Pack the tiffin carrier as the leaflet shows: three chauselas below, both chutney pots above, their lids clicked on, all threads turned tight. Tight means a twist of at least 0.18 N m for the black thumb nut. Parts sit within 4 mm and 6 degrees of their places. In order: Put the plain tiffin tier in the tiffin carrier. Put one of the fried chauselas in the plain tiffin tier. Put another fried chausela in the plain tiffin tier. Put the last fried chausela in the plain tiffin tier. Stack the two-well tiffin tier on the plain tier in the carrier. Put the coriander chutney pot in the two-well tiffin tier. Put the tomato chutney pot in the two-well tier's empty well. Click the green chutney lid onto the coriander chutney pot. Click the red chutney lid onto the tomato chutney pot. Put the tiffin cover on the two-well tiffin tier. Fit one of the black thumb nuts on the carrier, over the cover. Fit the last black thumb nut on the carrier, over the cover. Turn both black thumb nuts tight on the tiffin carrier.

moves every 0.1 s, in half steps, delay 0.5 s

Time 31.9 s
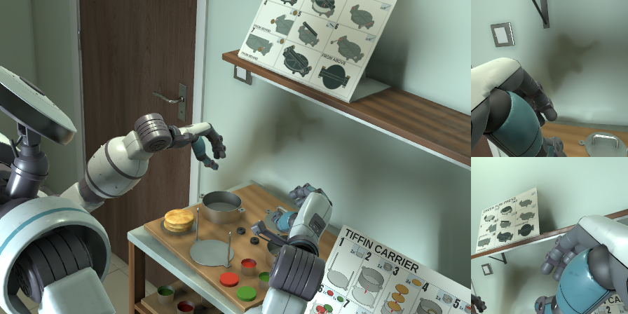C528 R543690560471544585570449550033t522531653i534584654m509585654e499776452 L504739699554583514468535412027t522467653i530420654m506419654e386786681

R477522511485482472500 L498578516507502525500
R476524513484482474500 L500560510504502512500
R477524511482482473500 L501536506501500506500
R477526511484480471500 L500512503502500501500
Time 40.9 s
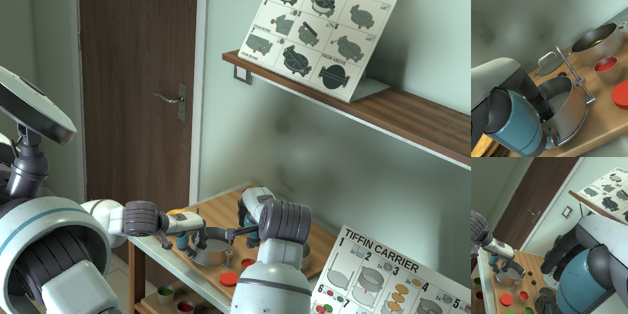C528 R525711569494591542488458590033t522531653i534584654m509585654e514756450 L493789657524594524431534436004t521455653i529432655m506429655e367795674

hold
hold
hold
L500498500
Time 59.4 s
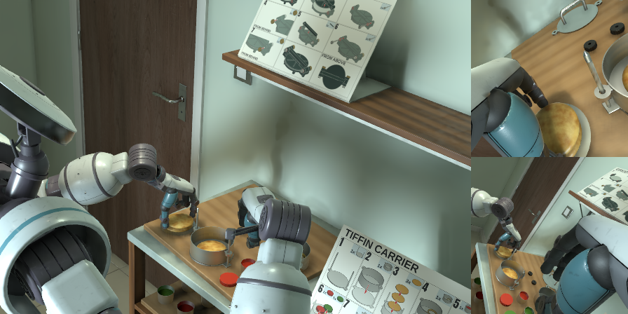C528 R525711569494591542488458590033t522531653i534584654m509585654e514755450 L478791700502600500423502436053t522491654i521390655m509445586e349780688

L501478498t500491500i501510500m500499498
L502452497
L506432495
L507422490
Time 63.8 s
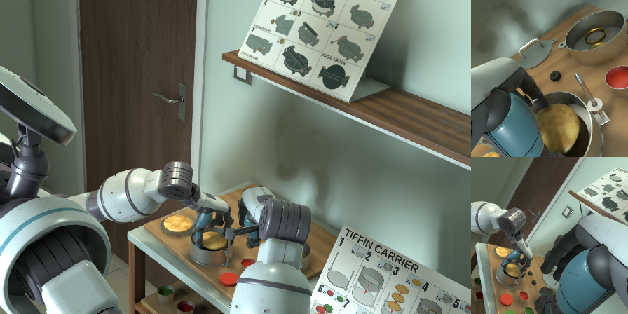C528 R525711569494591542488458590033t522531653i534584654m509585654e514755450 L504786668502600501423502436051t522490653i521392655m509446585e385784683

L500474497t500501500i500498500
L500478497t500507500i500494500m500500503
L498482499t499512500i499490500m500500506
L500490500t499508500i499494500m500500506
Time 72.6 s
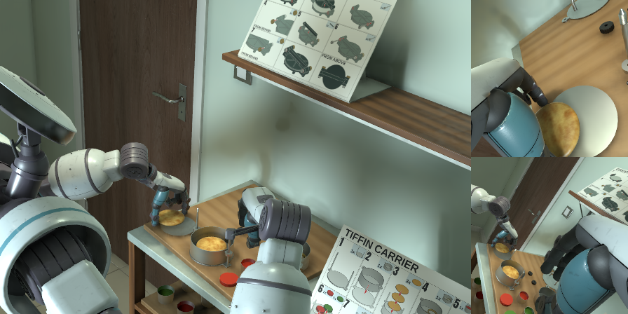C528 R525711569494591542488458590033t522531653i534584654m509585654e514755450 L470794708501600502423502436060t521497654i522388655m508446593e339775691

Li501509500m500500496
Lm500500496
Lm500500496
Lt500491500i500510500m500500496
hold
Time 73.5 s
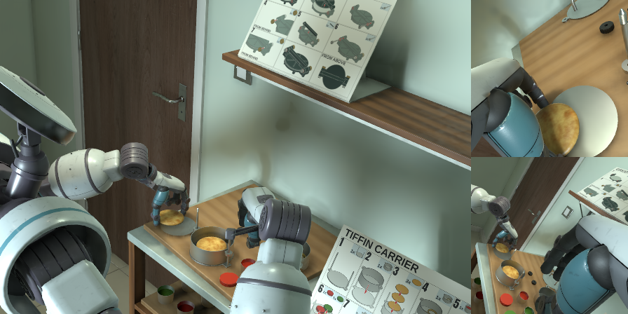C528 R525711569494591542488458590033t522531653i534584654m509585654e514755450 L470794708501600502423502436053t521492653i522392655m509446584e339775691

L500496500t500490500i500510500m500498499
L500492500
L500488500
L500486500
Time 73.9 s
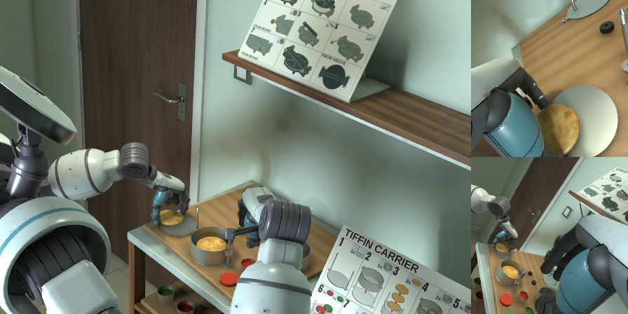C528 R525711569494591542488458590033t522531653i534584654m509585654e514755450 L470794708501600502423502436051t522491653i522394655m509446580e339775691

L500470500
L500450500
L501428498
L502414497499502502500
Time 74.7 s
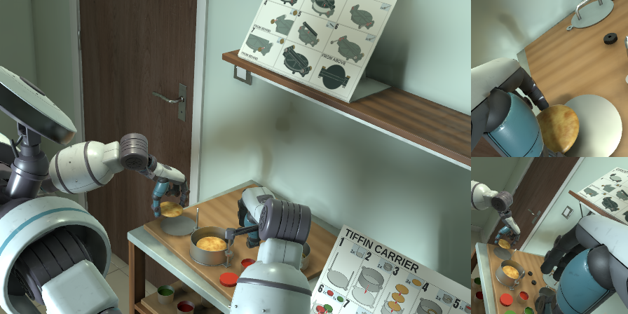C528 R525711569494591542488458590033t522531653i534584654m509585654e514755450 L470785708501600502423502436048t521489653i521396655m509444579e341773693

L568476421i500504500
L572492416m500500501
L570500415t500496500
L567504415497502500500
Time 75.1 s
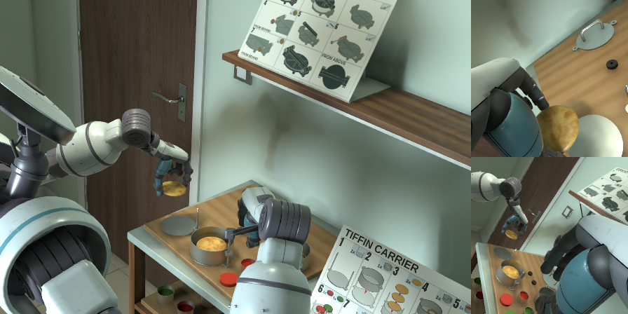C528 R525711569494591542488458590033t522531653i534584654m509585654e514755450 L473764705501600501423502436048t521489654i522396655m509444579e350768698

L567510415t501494500i501506500
L566522421e575514470
L548552443e534524473
L525578469e496534475
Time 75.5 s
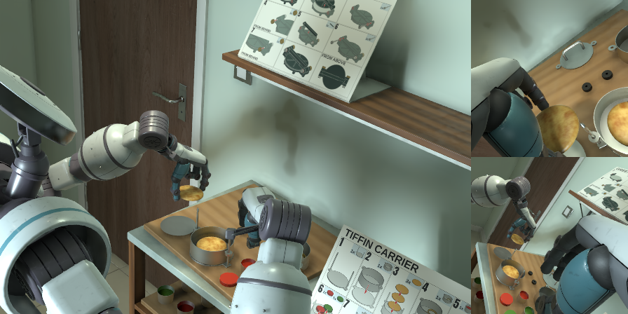C528 R525711569494591542488458590033t522531653i534584654m509585654e514755450 L488760687501600501423501437048t521489654i521396655m509444579e372769698

L508578489e474536481
L500560497e472524488
L497532500
L500510500
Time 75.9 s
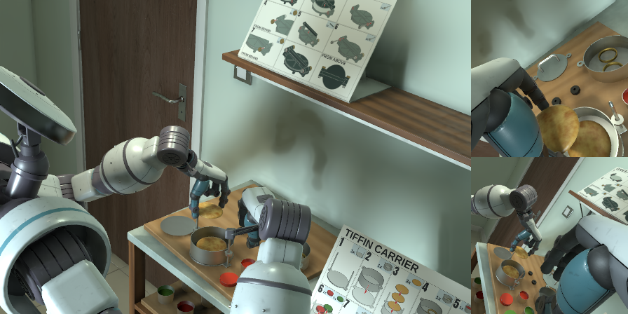C528 R525711569494591542488458590033t522531653i534584654m509585654e514755450 L502764670500600500422500437048t522489654i522396655m508444580e391772692

hold
hold
L502516504501498498500
L503532507501496498500t499494500m500501501
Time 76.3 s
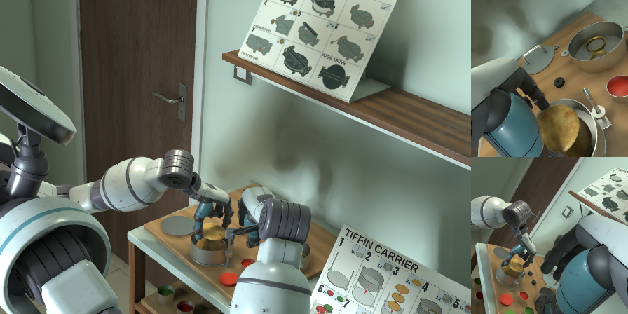C528 R525711569494591542488458590033t522531653i534584654m509585654e514755450 L504778667500600500422500437048t522489654i522396655m508444580e389778687

L502534504501498498500
L502526501t500494500
L500516500
Lt501496500i500504500
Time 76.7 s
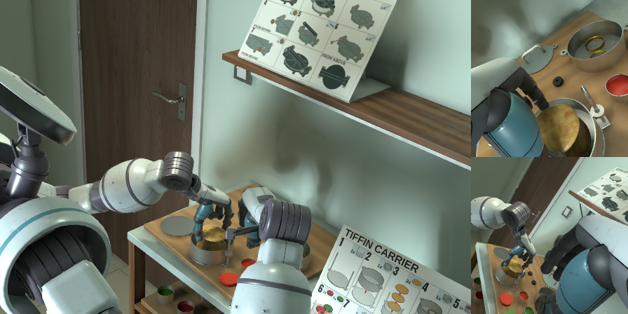C528 R525711569494591542488458590033t522531653i534584654m509585654e514755450 L504779667501600500422501437048t522489654i522396655m508444580e388779687

Lt500499500i500501500
Lt499500500i500499500
L500498500500498500500t499501500
Lt500501500i500499500
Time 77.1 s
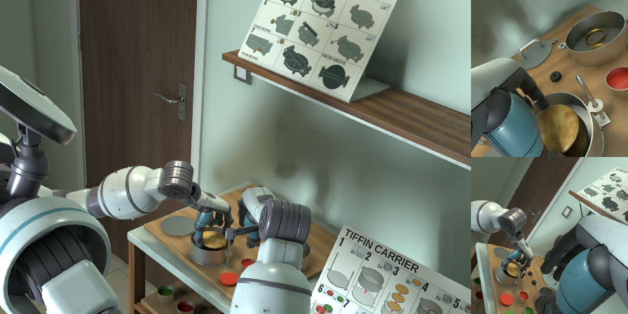C528 R525711569494591542488458590033t522531653i534584654m509585654e514755450 L504786668501600501423502436048t521489653i522396655m509445580e385781686

Lt500501500
hold
hold
L500498500
L500494500
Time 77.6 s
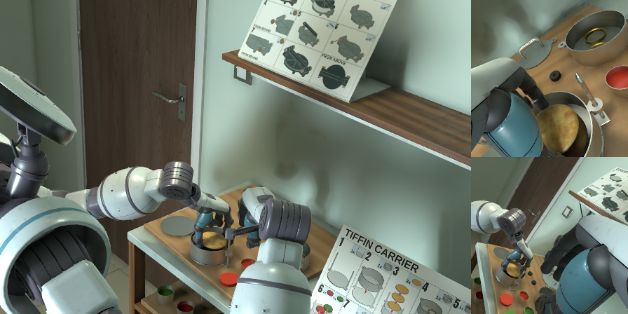C528 R525711569494591542488458590033t522531653i534584654m509585654e514755450 L504786668502600501424502436050t520490653i522394655m509445580e385782685

L500488500
L500480500
L498476499
L498476499t501499500
L498476499t501502500i501499500
L498478499t501506500i501494500m500501504
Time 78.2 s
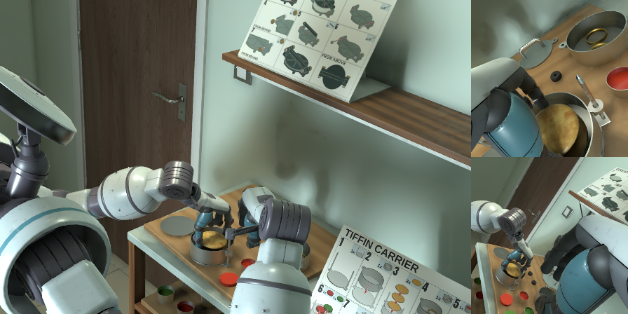C528 R525711569494591542488458590033t522531653i534584654m509585654e514755450 L504785668502600501424502435052t520492653i522393655m509445580e385782685

L500482500t500510500i500489500m500500507
L500490500t500508500i499491500m500500508
Lt500503500i499496500m500500507
Lm500500505
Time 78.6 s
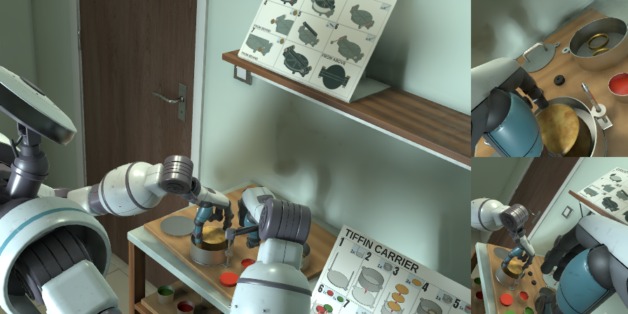C528 R525711569494591542488458590033t522531653i534584654m509585654e514755450 L504781668502600501424502435052t521492653i522393655m509445580e387780686

Li500501500m500500503
Lm500500502
hold
Le499492509
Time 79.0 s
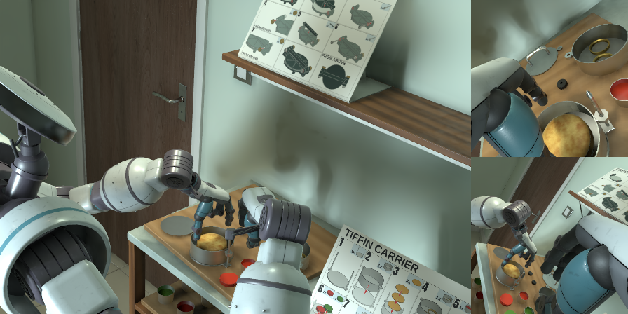C528 R525711569494591542488458590033t522531653i534584654m509585654e514755450 L504777668502600501424502435066t521501653i522383655m509445587e389779687

Le493472527
Le488452541
L502498501e488442545
Le488440545
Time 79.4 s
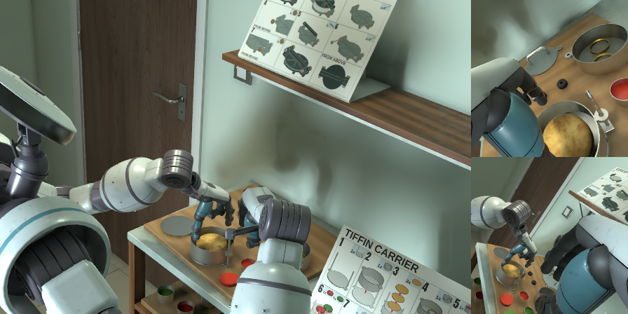C528 R525711569494591542488458590033t522531653i534584654m509585654e514755450 L504777668502600501424502435066t521501654i521383655m508446592e389779687

L500498500e489438544
Le489438539
Le492438536
Le493438534
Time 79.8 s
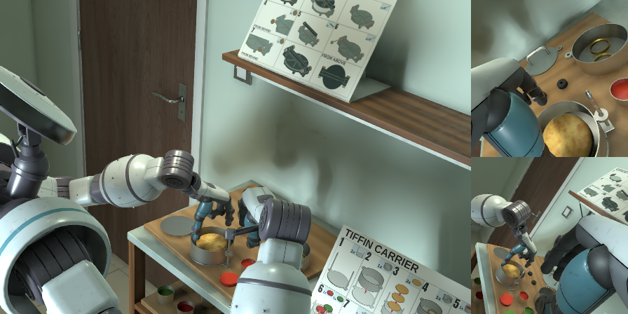C528 R525711569494591542488458590033t522531653i534584654m509585654e514755450 L504777668501600501424502435066t521501654i521383655m508446593e387773692

Le494438533
Le495436528
Le496436527
Le498436523
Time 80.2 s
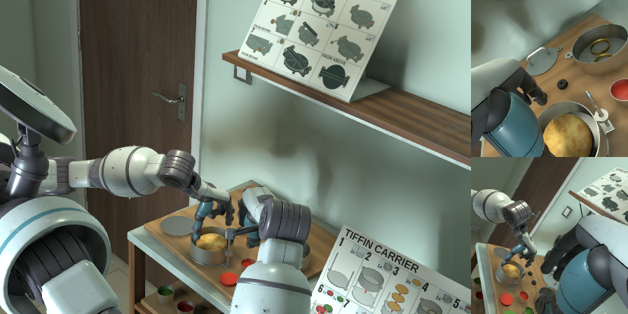C528 R525711569494591542488458590033t522531653i534584654m509585654e514755450 L504777668501600501424502435066t521501654i521383655m508446593e386760701

Le498438520
Le500452514
hold
hold
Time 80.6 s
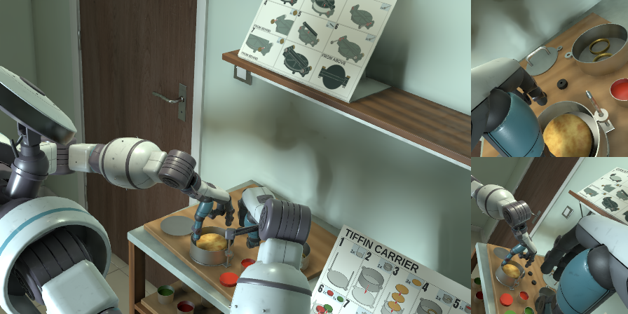C528 R525711569494591542488458590033t522531653i534584654m509585654e514755450 L504777668501600501424502435066t521501654i521383655m508446593e385746708

hold
hold
hold
Lt500501500i501498500m500500505
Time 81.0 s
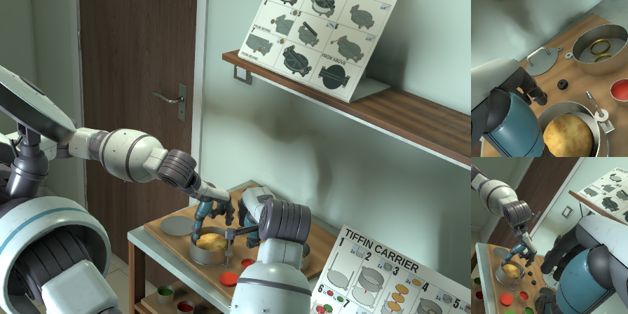C528 R525711569494591542488458590033t522531653i534584654m509585654e513755450 L504777668501600501424502435066t521501654i521383655m508446593e385733712

Lt500505500i504494500m499496524
Lt500510499i506490499m498471550
Lt500511499i507490499m497434553
Lm499438534
Lt500503499m500459509
Lm500480500
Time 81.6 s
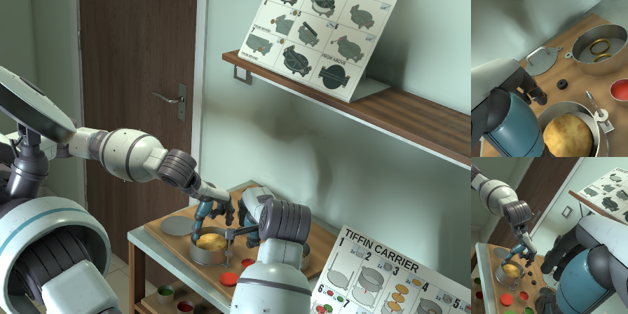C528 R525711569494591542488458590033t522531653i534584654m509585654e514755450 L504777668501600501424502435067t521501654i522382655m508446596e385733712

hold
hold
L503476500502506497500t500493501i500506501m500507500
L508452499503512492500t500489501i500509501m500511500
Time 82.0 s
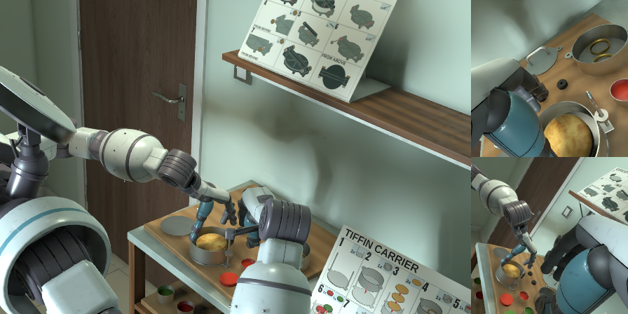C528 R525711569494591542488458590033t522531653i534584654m509585654e514755450 L504777668501600501424502435116t521513652i530371654m506384655e385733712

L515428496505518489500t500487501i500511500m500512500
L523418492506522487500t500489500i500510500m500510500e499466509
L544424487506526485500t500489500i500510500m500510500e511470505
L565444480507528483500t500489500i500510500m500511500e526484499
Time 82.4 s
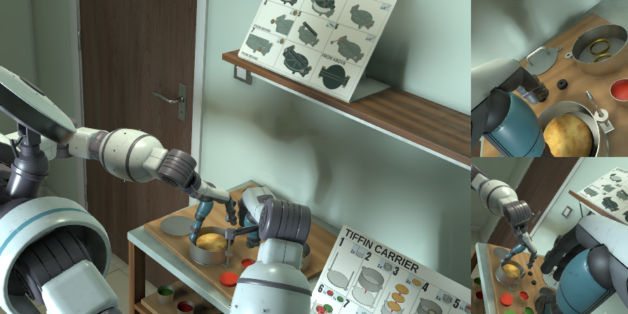C528 R525711569494591542488458590033t522531653i534584654m509585654e514755450 L504776668502600501423502436119t521513652i530371654m506371654e385733712

L581472479507526483500t500489500i500510500m500511500e539500491
L589494478506524485500t500489500i500510500m500511500e546508486
L588520476507526483500t500489500i500511500m500511500
L579538478507526483500t500490500i500511500m500511500
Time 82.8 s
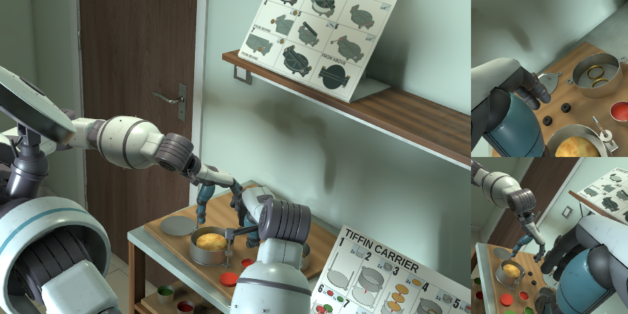C528 R525711569494591542488458590033t522531653i534584654m509585654e514756450 L509760667511599505415512448092t521498653i530385655m506385654e384728713

L558564487507524483500t500491500i500511500m500511500
L536582494504522483500t500491500i500511500m500511500e488554489
L520578497503514490500t500491500i500511500m500510500e487544491
L510556500502506494500t500491500i500505500m500505500e493532493
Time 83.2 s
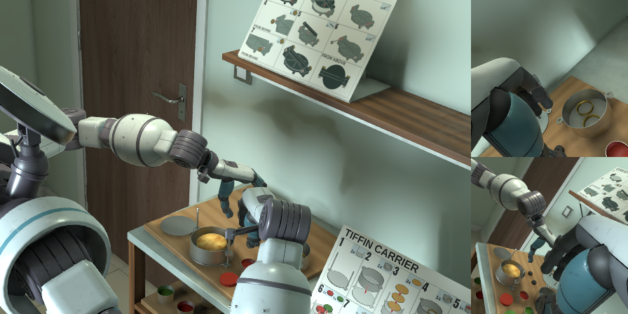C528 R525711569494591542488458590033t522531653i534584654m509585654e514755450 L527755662523597507409524467065t521484653i530398655m506399654e392726712

L506530499t500497500i500505500m500504500
L501514498t500497500m500502500
Lt500499500
Lt501495499i500504499m500502499
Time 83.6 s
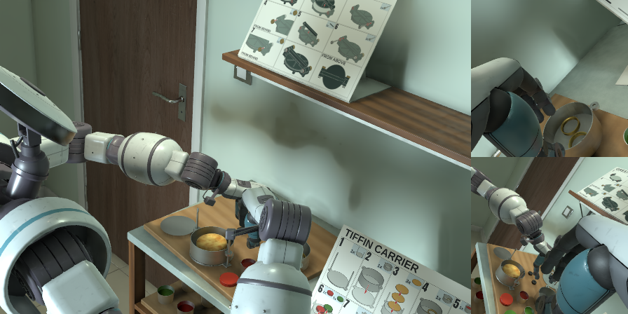C528 R525711569494591542488458590033t522531653i534584654m509585654e514755450 L539769659534594506408535484039t521473653i530412655m506414655e395735709

Lt500501500i501500500m499500500
Lt500500501i500499500m500499500
L502514501t500501500
L508540503499500502500
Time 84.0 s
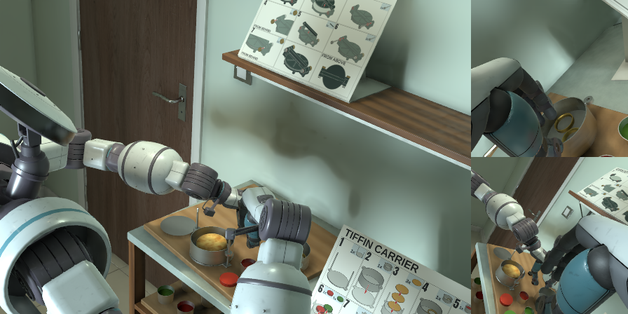C528 R525711569494591542488458590033t522531653i534584654m509585654e514755450 L540774659536593506408536485027t521466653i530419655m506419654e395739708

L509556504
L511558505
L510550503t500497500i500503500m500503500e501522491
L508542503t500496500i500505500m500505500e501516491
L504526501
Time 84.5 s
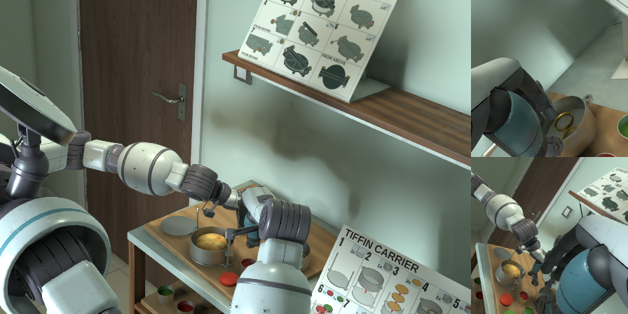C528 R525711569494591542488458590033t522531653i534584654m509585654e514755450 L540776659536593506408536485026t522465653i530419654m506418654e394740708

L502512501t500497500i500505500m500505500
Lt500497500i500505500m500505500
Li500505500m500505500
Lt499497500i500505500m500505500
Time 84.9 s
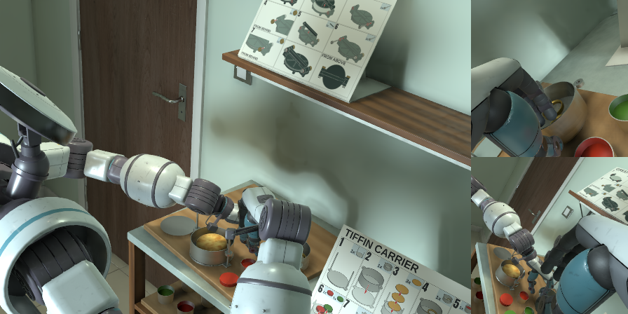C528 R525711569494591542488458590033t522531653i534584654m509585654e514755450 L543788660535593505408536485023t522464653i530420655m506420654e395746705

Lt499497500i500505500m499500500
Lt500497501i500505500m500499500
Lt500496501i500506500
Lt500496500i500500499
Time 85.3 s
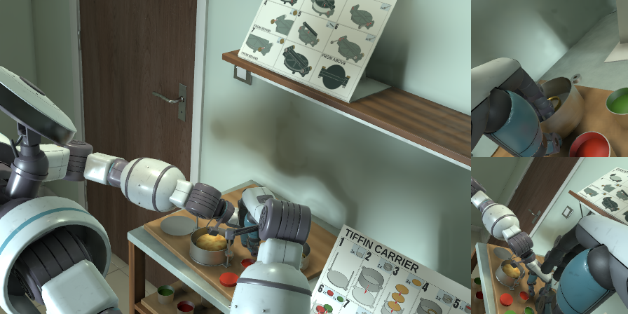C528 R525711569494591542488458590033t522531653i534584654m509585654e513755450 L543791660535593506408536485013t522460653i530427655m506426655e395748704

Lt500494500
Lt501491497i500508498m500503499
Lt502483494i500515496m500506498
L501500498t503477490i499521492m500508496
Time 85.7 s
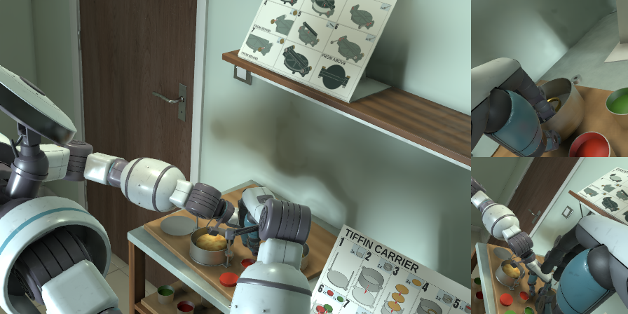C528 R525711569494591542488458590033t522531653i534584654m509585654e514755450 L543791660535593506408536485006t521457653i530432655m506427655e395748704

hold
L500496500t503476491m501508497
L500478500t503482494i500513495m501506498
L500454500t503483494m500505498
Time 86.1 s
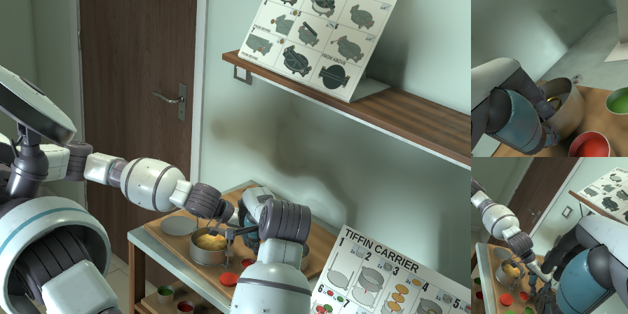C528 R525711569494591542488458590033t522531653i534584654m509585654e513755450 L543791660535593506408536485002t522453653i530432655m506428654e395748704

L500432500500496500500t503481493i501514494m500506497e507468510
L500418500500492500500t504478492i500516493e512462511
L498408499500490500500t504476491i499518493m500507497e515460510
L494404498500490500500i499517493e515458510
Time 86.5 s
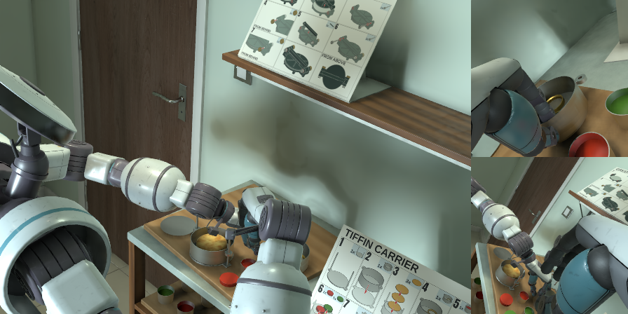C528 R525711569494591542488458590033t522531653i534584654m509585654e514755450 L543790660535594505408535485000t520453653i528435655m506430654e396747704

L477406498500488500500e504458512
L454414499500484500500e487464515
L428440498500484500500e466476517
L408464498500484500500e447488519
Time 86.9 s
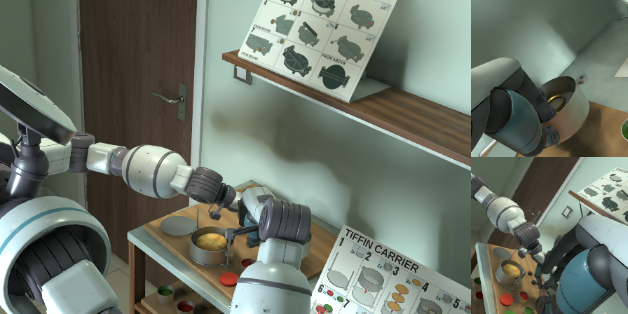C528 R525711569494591542488458590033t522531653i534584654m509585654e514755450 L543775660535594507408535482000t521453653i530435655m506430654e397741706

L398486499500486500500e434496517
L398498499500488500500e430498516
L398502499500488500500e429498514
L396504498500488503500e428502512
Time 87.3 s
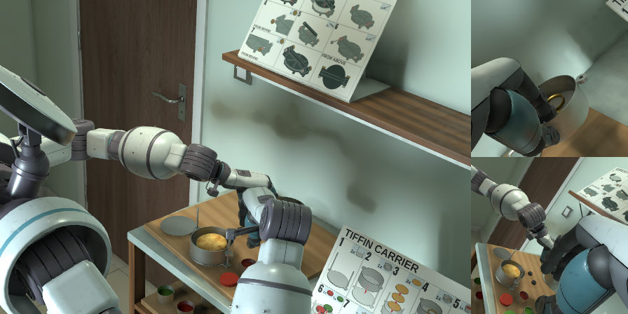C528 R525711569494591542488458590033t522531653i534584654m509585654e514756450 L536756660534594510411535472000t521453653i531436655m505430654e398733709

L396502498500488503500e427500510
L402512497500486500500e432500506
L430538499500488500500e448512500
L461562499500492503500e469524495
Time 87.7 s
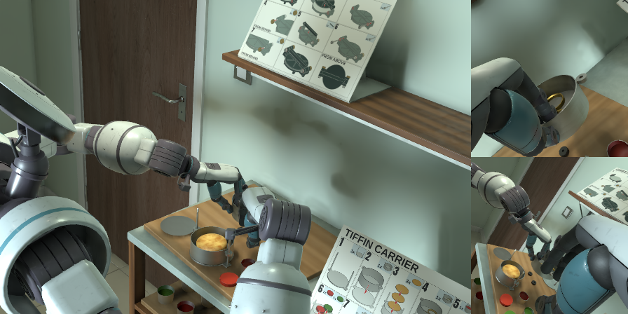C528 R525711569494591542488458590033t522531653i534584654m509585654e513756450 L514753660533593513414536463000t521453653i531436655m505430654e384731713

L486564500
L497552500
L500528500
L498508499
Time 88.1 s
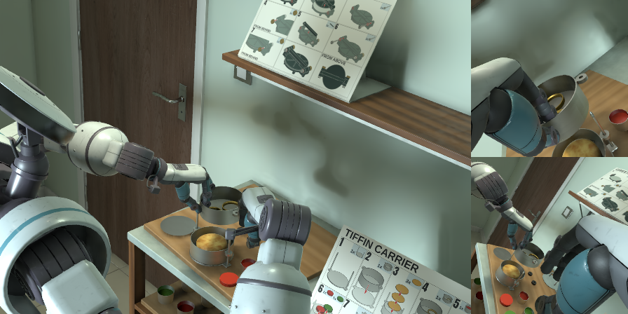C528 R525711569494591542488457590033t522531653i534584654m509585654e514756450 L493755659532593516418536455000t521453653i531436655m505430654e368731715

hold
hold
L502502501497492500500
L503504502496486502500
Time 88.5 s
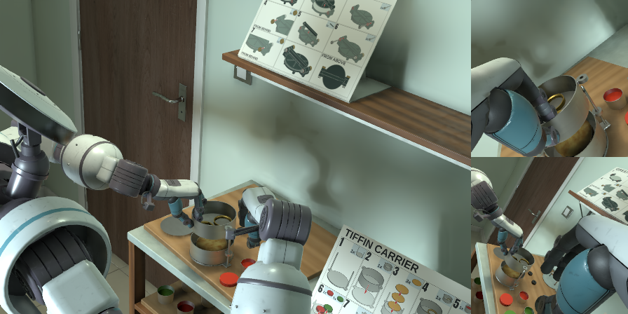C528 R525711569494591542488458590033t522531653i534584654m509585654e514756450 L490767659530594517419535453000t521453653i531436655m505430654e363737713

L504504501496486502500
L506502499499486502500
L503502500
L500502500500498500500
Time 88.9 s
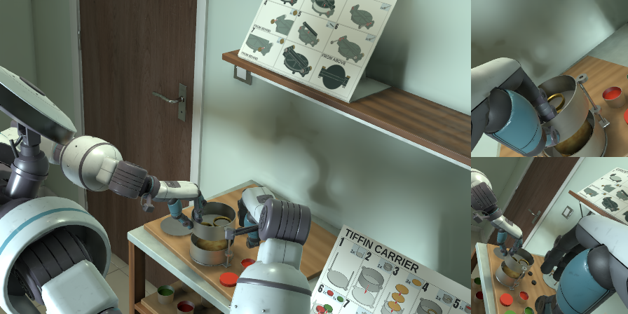C528 R525711569494591542488458590033t522531653i534584654m509585654e514755450 L489767659530594517419535453000t521453653i531436655m505430654e363737713

L499508502
L499514502
L502518501t505476490i498517492m501508496
L502520501e497504498
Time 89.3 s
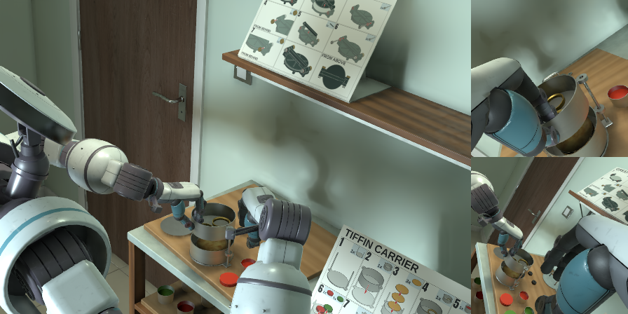C528 R525711569494591542488458590033t522531653i534584654m509585654e514755450 L490768659527595518424532444000t521453653i531436655m505430654e369740712

L500524497e497506498
L497524498e495510497
L497522498e495510497
L498518499
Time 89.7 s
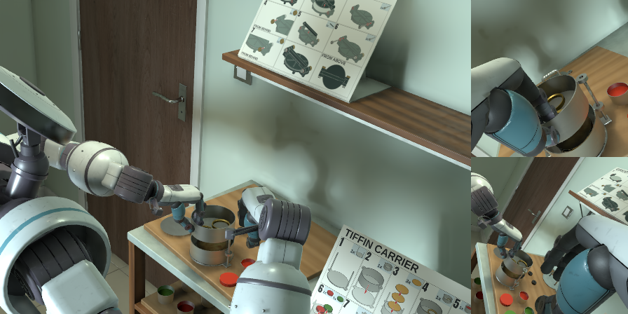C528 R525711569494591542488458590033t522531653i534584654m509585654e514755450 L490771660527595517424532443000t521453653i531436655m505430654e369741712

Lt503476491i495518492
L500502500
hold
Lt507476491i503516493
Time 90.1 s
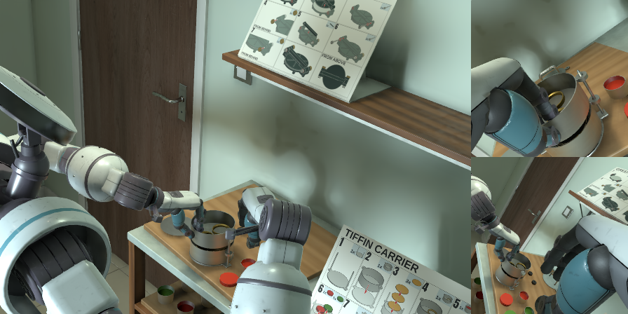C528 R525711569494591542488458590033t522531653i534584654m509585654e514756450 L490776660527595518424532443000t523453653i533436655m506430654e368743711

L499502502t506482494i503513495m500505498
Lt502494498i500504498m500502499
Lt499500500i496500500m500499500
Lt499501500i498500500
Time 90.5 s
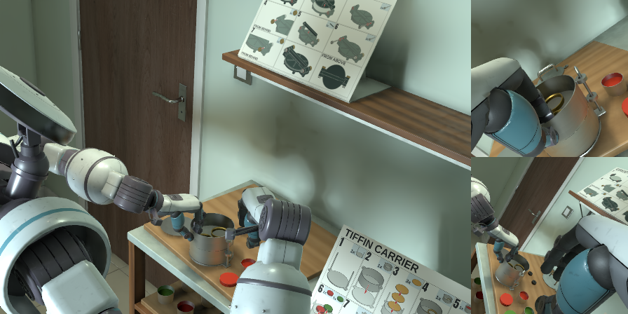C528 R525711569494591542488458590033t522531653i534584654m509585654e514755450 L490778659527595517424532443000t519453653i525436654m506430654e367744711

Lt500501500i499500500
Lt500501500i499500499m500499500
Lt500503500i499497500m500497500
Lt501507500i500490500m500492500
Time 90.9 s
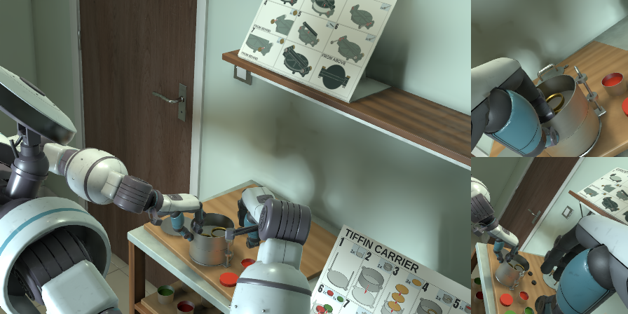C528 R525711569494591542488458590033t522531653i534584654m509585654e514756450 L490778659527595517424532443001t520453653i527435655m506430654e367744711

Lt502511500i502485499m500490500
Lt502507500i504489499m500493500
Li503495500m500498500
Li503499500
Li501500500
